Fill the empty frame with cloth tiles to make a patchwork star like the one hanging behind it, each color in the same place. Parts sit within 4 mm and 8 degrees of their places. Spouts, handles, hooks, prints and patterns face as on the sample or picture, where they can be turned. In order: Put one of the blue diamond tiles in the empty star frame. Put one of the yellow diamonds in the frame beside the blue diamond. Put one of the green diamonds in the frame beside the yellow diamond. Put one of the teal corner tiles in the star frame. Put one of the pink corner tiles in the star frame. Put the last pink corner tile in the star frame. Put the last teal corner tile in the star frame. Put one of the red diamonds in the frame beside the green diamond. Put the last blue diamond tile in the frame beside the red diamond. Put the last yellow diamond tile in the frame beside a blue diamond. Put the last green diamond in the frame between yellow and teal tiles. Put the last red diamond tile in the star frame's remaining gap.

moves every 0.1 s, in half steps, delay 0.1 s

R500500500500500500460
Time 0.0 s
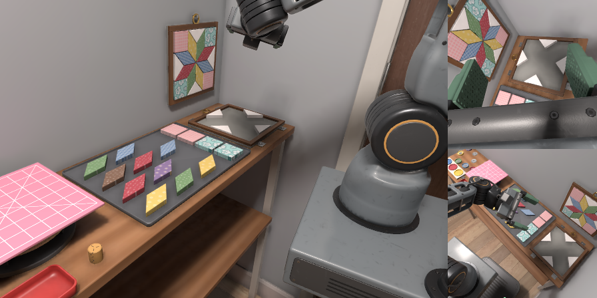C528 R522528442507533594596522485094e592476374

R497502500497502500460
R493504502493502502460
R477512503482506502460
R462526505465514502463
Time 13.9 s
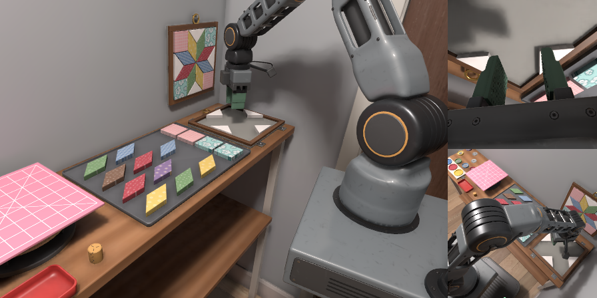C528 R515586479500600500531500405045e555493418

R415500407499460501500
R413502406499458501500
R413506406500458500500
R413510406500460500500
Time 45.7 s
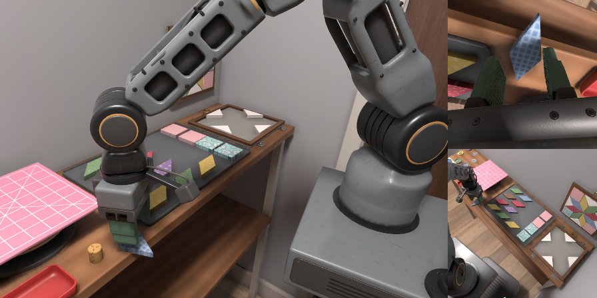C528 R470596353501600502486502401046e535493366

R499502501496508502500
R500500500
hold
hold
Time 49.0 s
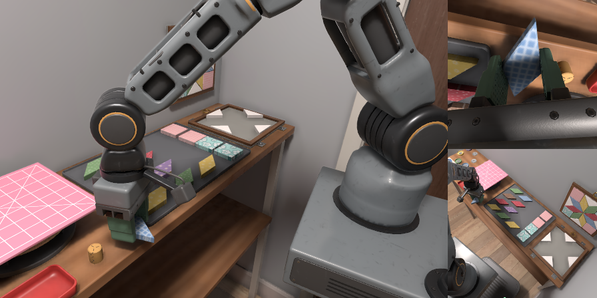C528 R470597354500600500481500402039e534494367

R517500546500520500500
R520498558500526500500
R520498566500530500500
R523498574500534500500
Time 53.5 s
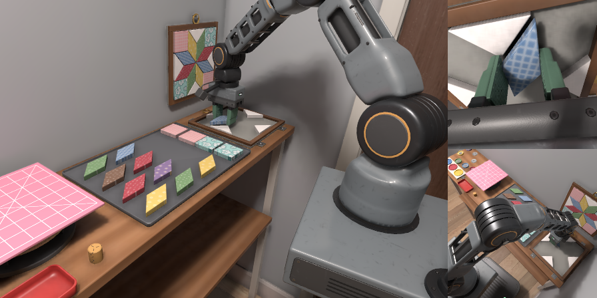C528 R509599479500600500417500556039e550500423

hold
hold
R501500501
R501500501500502500500
R501500501
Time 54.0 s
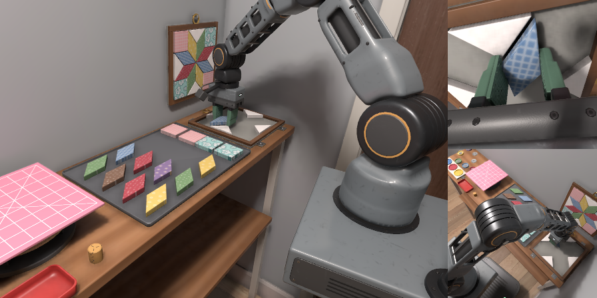C528 R510599479500600500417500556039e550500423

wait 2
R500500500500500500540
R500500500500500500540
R500500500500500500540
R500500500500500500540
R500500500500500500540
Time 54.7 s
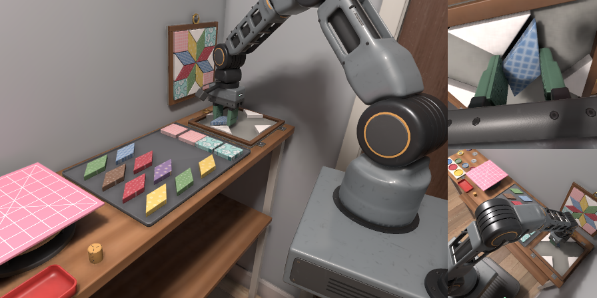C528 R510599479500600500417500556039e550500423

R500500500500500500537
hold
hold
hold
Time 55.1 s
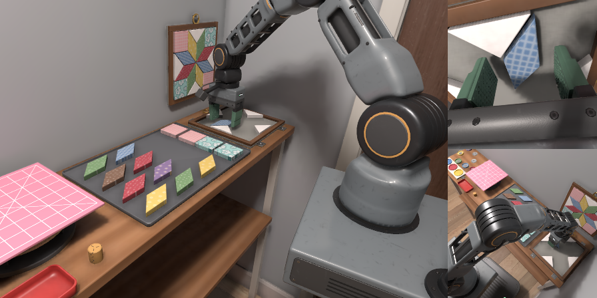C528 R510599479500600500417500556073e550500423

hold
hold
hold
R499496499500498500461
R498492493
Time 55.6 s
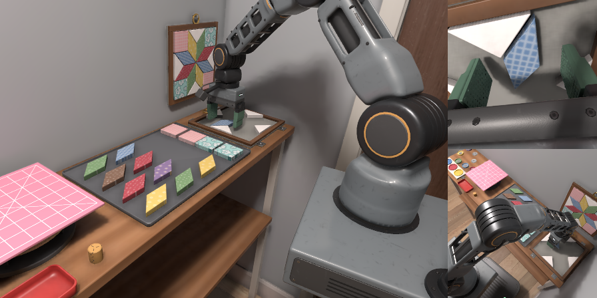C528 R510599479500600500417500556083e550500423

R497486472500490500500
R492480445500480500500
R484476410500468500500
R478476384499458499500
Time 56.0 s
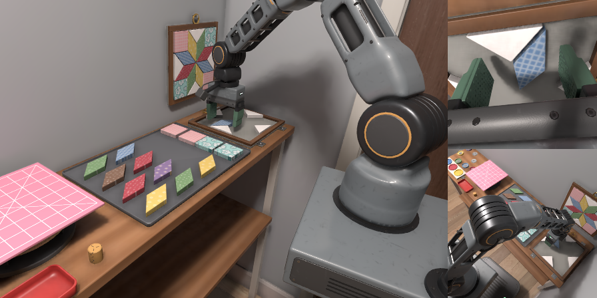C528 R509596473500600501413500550074e551496419

R477482370499454499500
R476488366499452501500
R476498366499452501500
R477506368499452499500
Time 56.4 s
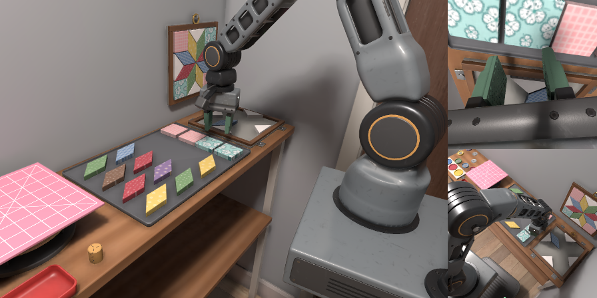C528 R504593447500600501402500519044e552487404

R479512377499456499500
R481514393497462500500
R487512427497474500500
R492508462499486501500
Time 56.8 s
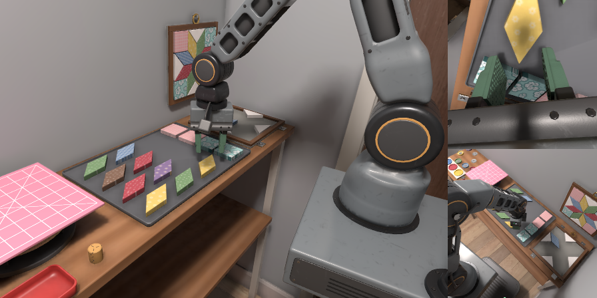C528 R499595421500600501401500487044e552484393

R497504486
hold
hold
hold
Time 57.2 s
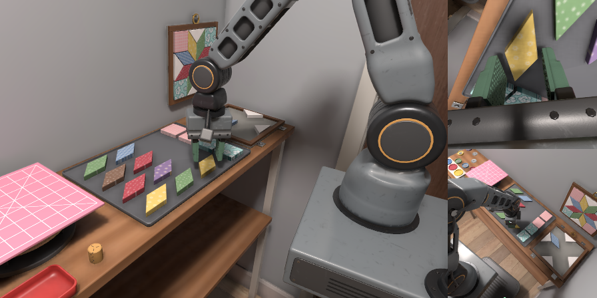C528 R498596416500600500402500481044e551484392

hold
R501510501
R500518503
R500526503
R500530503
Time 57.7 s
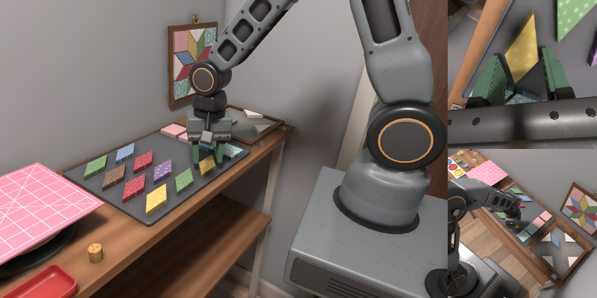C528 R498598416500600500402500481044e550485392

R501526501
R501518501
hold
R500502500
